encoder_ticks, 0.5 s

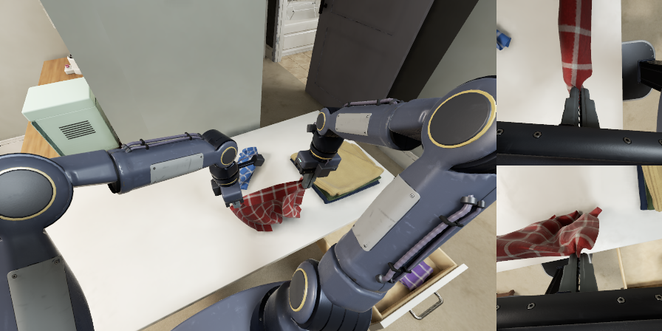R joints 35 7 7 111 -14 57 -9, 338 -377 1021, -1 14 -99, -21 -97 -14, 2. L joints -27 55 31 85 -35 63 -31, 378 -160 1006, -7 -13 -99, -98 20 4, 2. Torso joints 566. Base. Head -26 49. Camera 43 -36 1577, 59 -29 -75, -44 -90 0
2448,2126,2132,3313,1891,2702,1948,2,1743,2678,2406,3010,1647,2765,1700,2,566,0,0,2048,1754,2601

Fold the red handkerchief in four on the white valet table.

2354,2115,2193,3243,1884,2865,2048,0,1813,2580,2435,3022,1718,2861,1663,0,566,0,0,2048,1753,2601
